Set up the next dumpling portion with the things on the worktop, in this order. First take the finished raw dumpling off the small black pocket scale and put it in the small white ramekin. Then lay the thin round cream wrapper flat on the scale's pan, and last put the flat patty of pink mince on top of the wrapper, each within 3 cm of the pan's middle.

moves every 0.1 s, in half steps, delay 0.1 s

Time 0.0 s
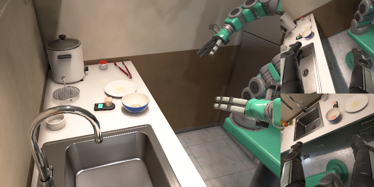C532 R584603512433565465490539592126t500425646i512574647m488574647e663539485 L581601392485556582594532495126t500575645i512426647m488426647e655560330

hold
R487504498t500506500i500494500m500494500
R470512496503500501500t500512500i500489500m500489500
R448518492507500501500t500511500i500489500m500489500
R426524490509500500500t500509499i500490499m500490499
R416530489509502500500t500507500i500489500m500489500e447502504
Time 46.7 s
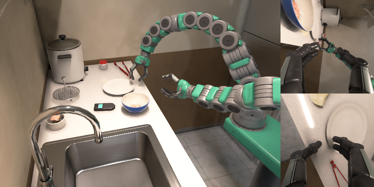C532 R497662556468592478406466498027t500477645i512522646m488522646e571570547 L533637495427512567491401508048t500533646i512468647m488468647e606592401

R512500484472520490500
R511500483472522490500
R513500482472522490500
R513502482473522492500
R513502482473522492500
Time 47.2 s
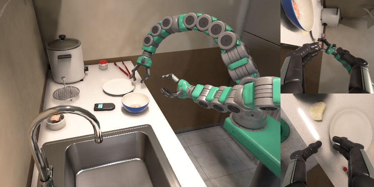C532 R500662550469587461406477525028t500477645i512522646m488522646e573574553 L533637495427512567491401508048t500533646i512468647m488468647e606592401

R513502482472522490500
R511500483474520489500
R512500484477518492500
R511502487479516495500
R507500492484512495500
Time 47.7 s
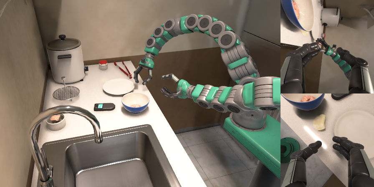C532 R503662545466578448412493547028t500477645i512522646m488522646e578577558 L533637495427512567491401508048t500533646i512468647m488468647e606592401

R503500494489506497500
R503500496495504498500
hold
hold
hold
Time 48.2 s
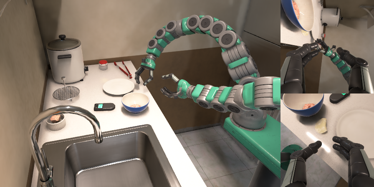C532 R505662543464574443415500553028t500477645i512522646m488522646e580579560 L533637495427512567491401508048t500533646i512468647m488468647e606592401

R499500489507496496500 L507498485499502498500
R498500476515492490500 L518494465
R497500465524490485500 L526488447499504498500
R498502458527490483500 L532486437497506499500
R497502456529490482500 L533484432497506499500
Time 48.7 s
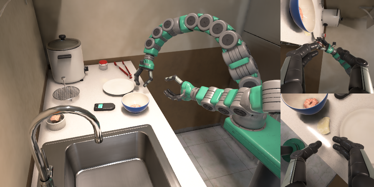C532 R504662538474584452412500548028t500477645i512522646m488522646e575574553 L538635486428513568490401509048t500533646i512468647m488468647e608590393

R497502456529488482500 L533484432496508497500
R497504456529488482500 L535486431498508496500
R498504455529488482500 L534484429499508498500
R498502455529488482500 L533482432497508499500e543498417
R497502456529490482500 L533484434497508499500e545492428
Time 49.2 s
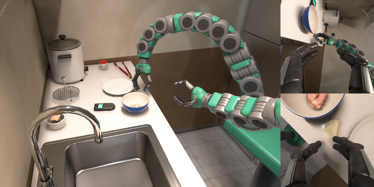C532 R504663526494597475408504539028t500477645i512522646m488522646e563567529 L547631467432515571489401511048t500533646i512468647m488468647e618588371

R494504464527490483500 L528488443498506496500e541496437
R495506471524490485500 L522490452498506496500e535500447
R498514476517494489500 L515490465e526502461
R500522479511496494500 L512494475e519504472
R500526488 L508498489e509504484
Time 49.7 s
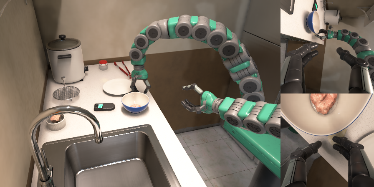C532 R504665519508600495406509533028t500477645i512522646m488522646e553568508 L553628455435517574488401513048t500533646i512468647m488468647e628586356

R500528496 Le502504492
R501524497
R499518498 L500498500
R498510501
R500506500
